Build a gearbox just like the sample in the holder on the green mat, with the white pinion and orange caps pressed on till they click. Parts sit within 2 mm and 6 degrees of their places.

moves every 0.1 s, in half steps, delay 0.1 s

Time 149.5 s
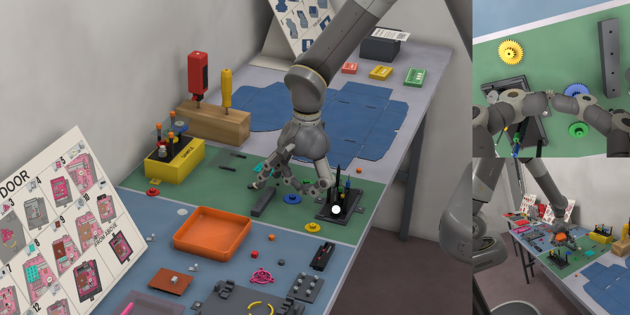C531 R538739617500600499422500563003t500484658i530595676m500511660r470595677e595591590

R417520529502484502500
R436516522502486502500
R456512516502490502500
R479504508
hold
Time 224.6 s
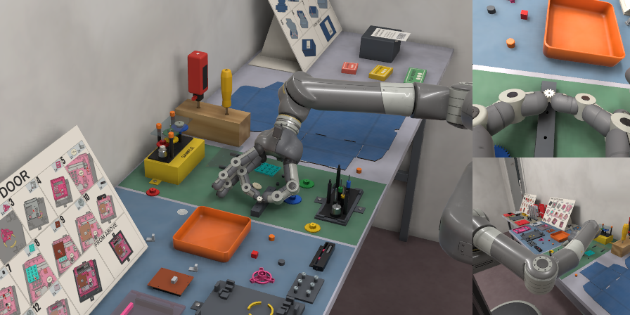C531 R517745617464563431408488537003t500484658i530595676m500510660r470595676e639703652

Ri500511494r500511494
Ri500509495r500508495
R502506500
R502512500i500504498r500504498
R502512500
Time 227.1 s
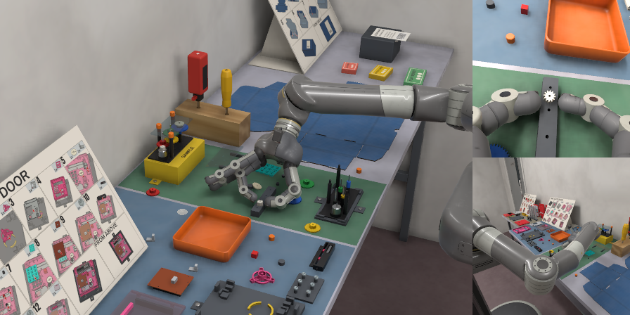C531 R517748617465564431408489537018t500477658i530620661m500518660r470624658e639704652

R500498500i500505496
R500482500i500502498e500498500
R500462500
R498442500510502501500
R494426499522506502500
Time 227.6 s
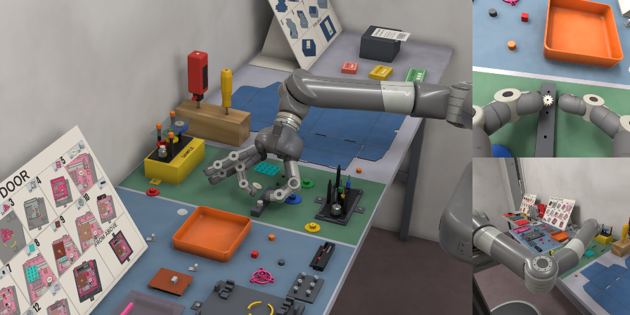C531 R517740617464565434408488538016t500479658i530624657m500518660r470624657e640699653

R490422501540512502500
R486426503558518503500
R484432501564522504500e495376512
R482434500562522501500e480380502
R482438500560520501500e464372493
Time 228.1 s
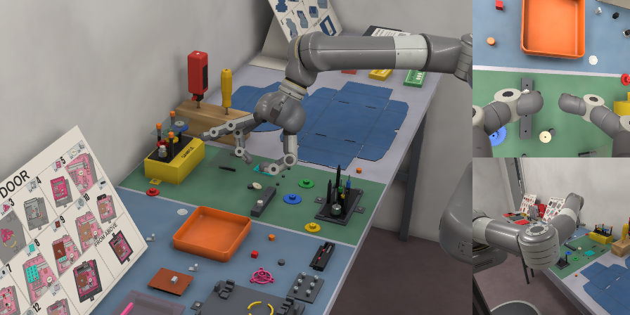C531 R513721619456587480415466541016t500479658i530624657m500518660r470624657e639668657

R482444500556518503500
R486454501546514502500
R490466501534512501500
R494480501522508502500
hold
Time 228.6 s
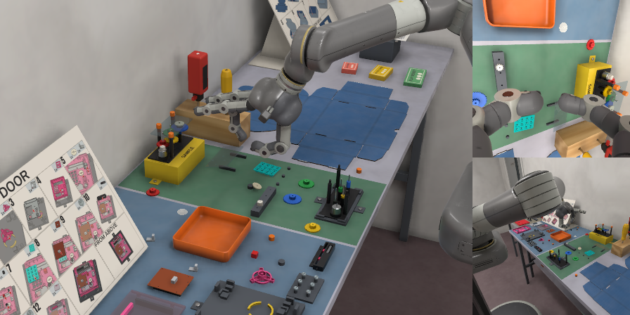C531 R509710620454587518421451536016t500479658i530624657m500518660r470624657e630643652

hold
hold
hold
hold
hold
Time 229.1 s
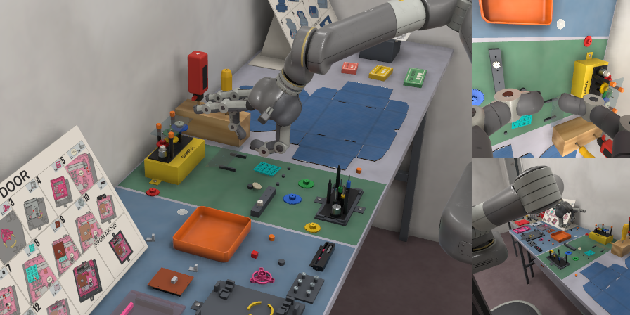C531 R509710620454586520421450535016t500479658i530624657m500518660r470624657e629641651

Re501468488
Re502436474
Re503426466
Re501430464
Re499432462
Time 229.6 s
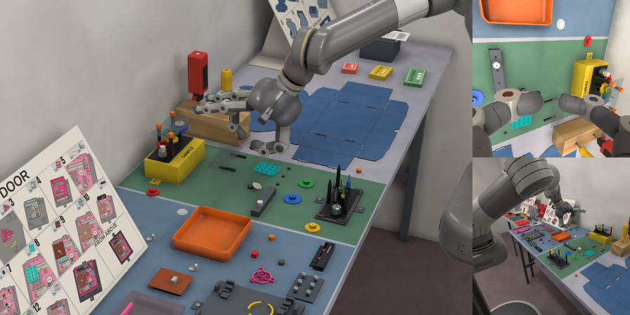C531 R509710620454586520421450535016t500479658i530624657m500518660r470624657e629630646

R502500500e498434458
Re494436455
Re492440453
Re490442451
Re488446449
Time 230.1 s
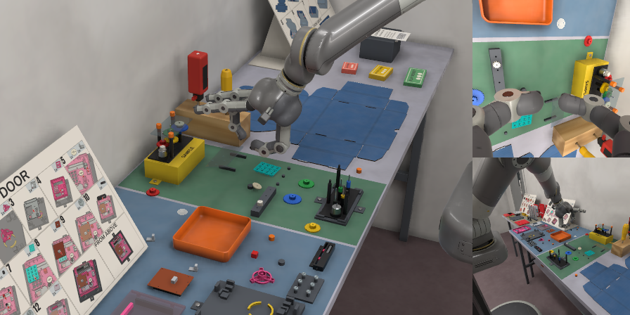C531 R509710620454586520421450535016t500479658i530624657m500518660r470624657e628612634

Re486450449
Re487454447
Re485458446
Re484462448
Re484466450
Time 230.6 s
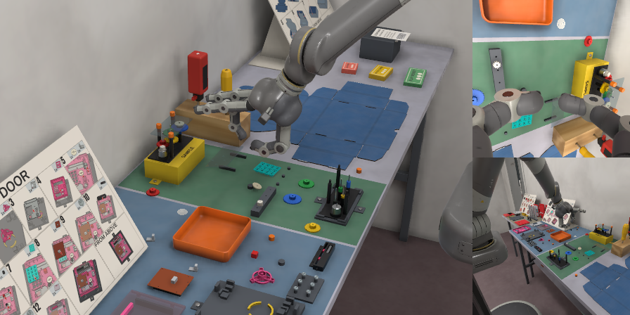C531 R509710620454586520421450535016t500479658i530624657m500518660r470624657e624598620

Re484470450
Re484474452
Re484478456
R500500500500500498500e483480460
Re485484463
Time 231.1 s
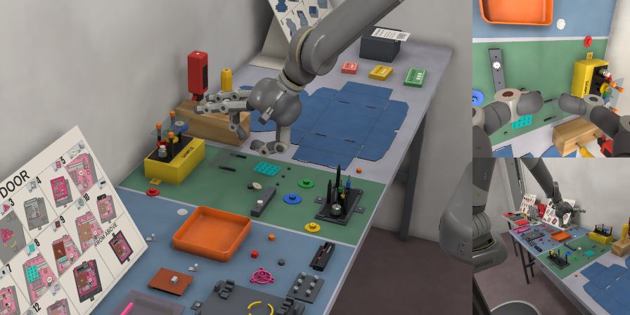C531 R509710620454586520421450535016t500479658i530624657m500518660r470624657e620590606

Re487486465
Re487486467
Re487488469
Re489490471
hold
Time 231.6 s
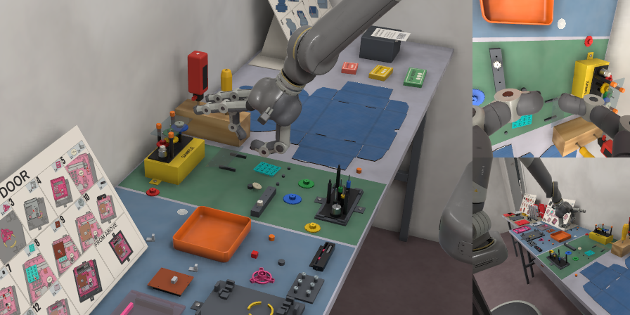C531 R509710620454587520421450535016t500479658i530624657m500518660r470624657e616586597

hold
R502500502
hold
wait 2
R500500502
R498498504500500502500
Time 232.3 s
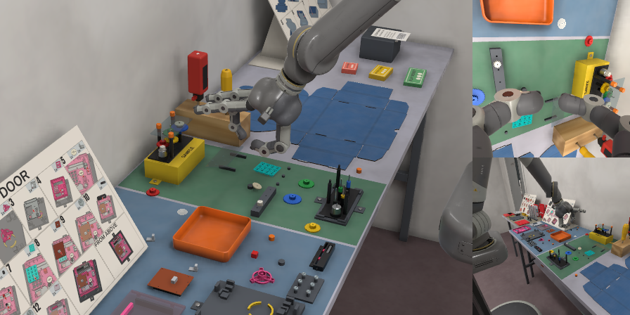C531 R509710620454587520421450535016t500479658i530624657m500518660r470624657e615585595

R495498506
R495498508502502504500
R493498511501502506500
R493496513501502506500
R492496517501504506500
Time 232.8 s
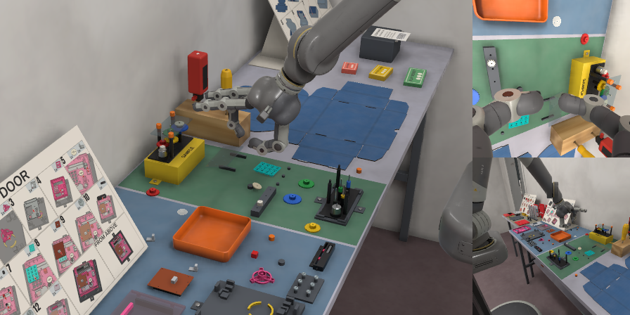C531 R508709622452585521422448535016t500479658i530624657m500518660r470624657e614585594

R488496517503502506500
R488494517503502508500
R488494517501502510500e496500498
R488494517499502510500
R488494519499502510500
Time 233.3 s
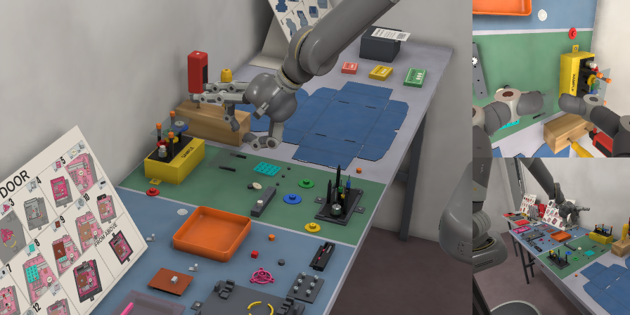C531 R505708626446581523427442536016t500479658i530624657m500518660r470624657e613585593

R485494513499502510500
R485494507497500510500e492500495
R486494505493498509500e498502504
R488496503491498509500e492502497
R486498495491498507500e489502491
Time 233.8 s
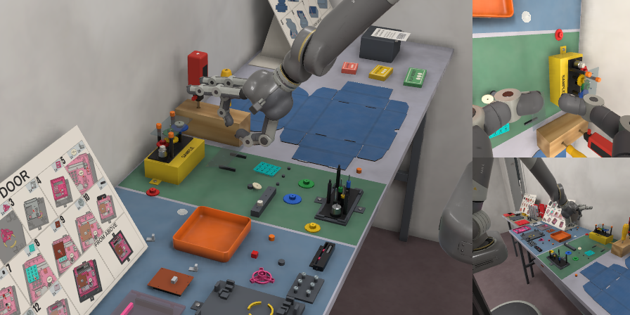C531 R501707630440577521433437539016t500479658i530624657m500518660r470624657e610585592

R491502489490498505500e489502491
R497504488486496505500e487500491
R499506486486494501500e487500493
R496508480486494499500e486504495
R491508471484492499500e486506497
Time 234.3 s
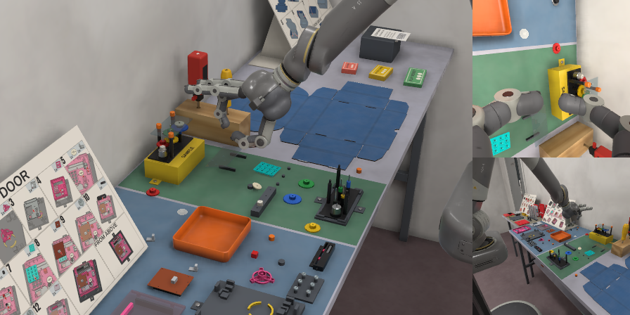C531 R499708626436576510434439544016t500479658i530624657m500518660r470624657e606586589

R485506463484490497500e484506499
R487508461485490493500e482506498
R492510459485492491500e482506500
R497512462487492489500e484506499
R503514466487492485500e484506499
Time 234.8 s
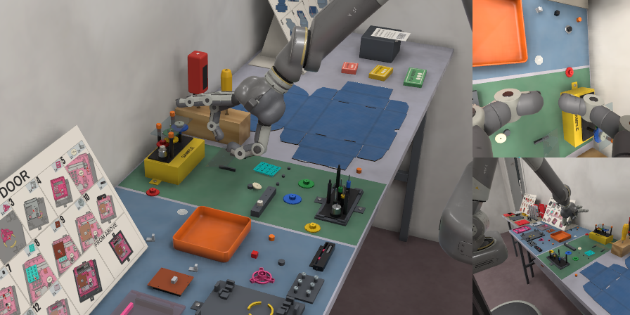C531 R496710616440579495428448546016t500479658i530624657m500518660r470624657e603587589

R509516471489494483500e482506498
R514518475492494481500e482506496
R518518479492496479500e482506496
R521518486494498477500e482506496
R523518490498500476500e484506497
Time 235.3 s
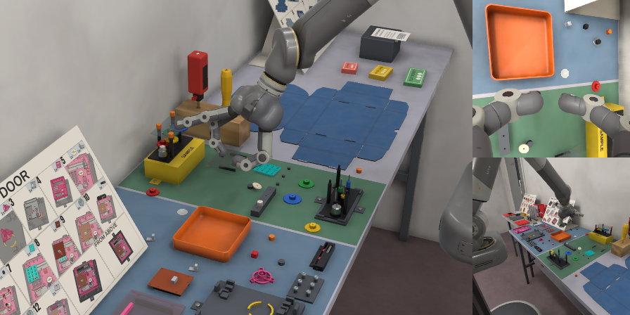C531 R499715608454587484418465546016t500479658i530624657m500518660r470624657e598589588

R527518494500502476500e484506495
R526516500502502478500e484506495
R526514504502502478500e484506495
R525512510504504478500e484506495
R523510512508504479500e487506493
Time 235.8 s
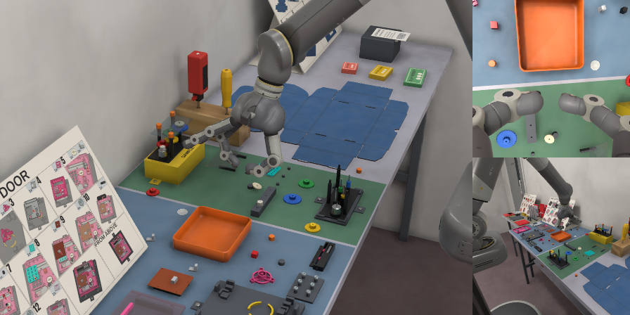C531 R507720607473595484414484548016t500479658i530624657m500518660r470624657e594590587

R523508512508504481500e487506493
R521506514508506483500e489504493
R519504516509506485500e488504495
R517504516509504485500e488504495
R515502515509504487500e490504495
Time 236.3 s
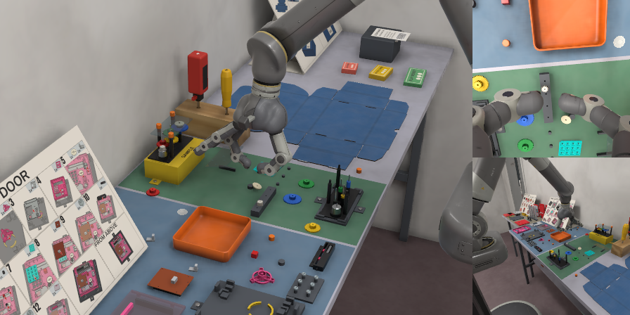C531 R513722612489599492414495551016t500479658i530624657m500518660r470624657e591591586

R513500515507506489500e492502495
R511500513507504493500e494502497
R507500509507502495500
R505500507505502494500
R504500504502502496500
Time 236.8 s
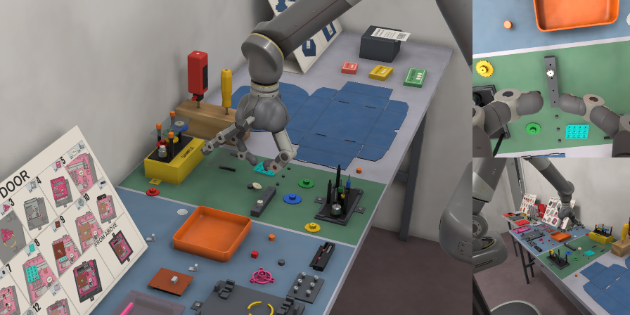C531 R517722616498600499416499555016t500479658i530624657m500518660r470624657e589592585

hold
hold
R500498500
hold
hold
R500520502500504498500
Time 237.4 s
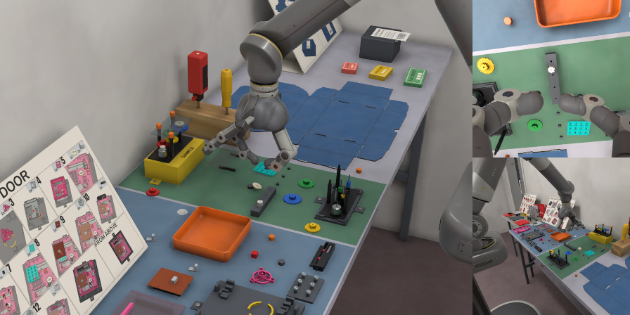C531 R517722616500600500417500555016t500479658i530624657m500518660r470624657e589592585

R500544502500506498500
R500562500502508500500
R500568500502510500500
R500558500500508500500
R500544502500506502500
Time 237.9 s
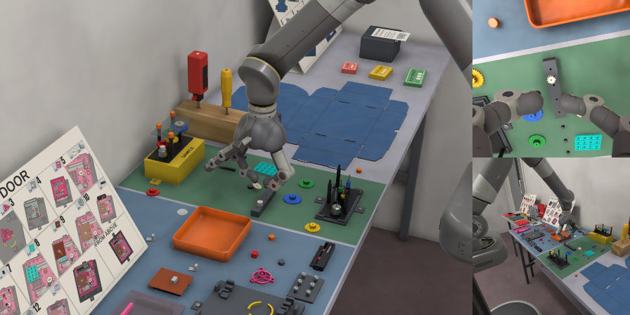C531 R517736616501600500421501561016t500479658i530624657m500518660r470624657e582597587

R502522502
R502506500
hold
hold
R500506498500490500500
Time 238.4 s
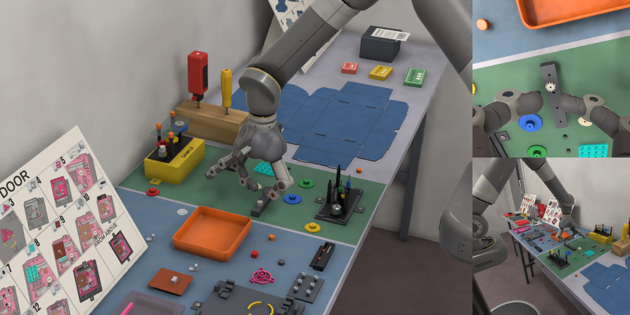C531 R517740617500600500422500562016t500479658i530624657m500518660r470624657e580600588

R500514498500478500500
R498520500500472500500
R498520500500472500500
R500520498500482500500
R500522498500492500500
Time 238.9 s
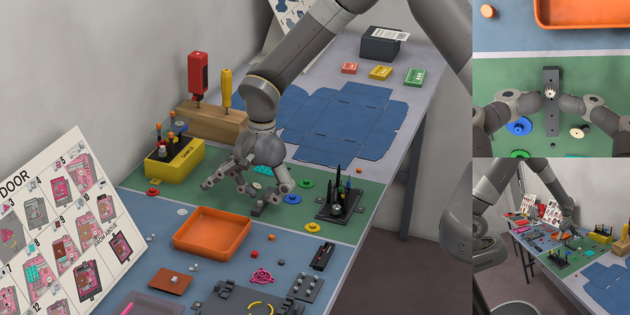C531 R517744616500600500411500545016t500479658i530624657m500518660r470624657e578602591

R500514500
hold
hold
hold
hold
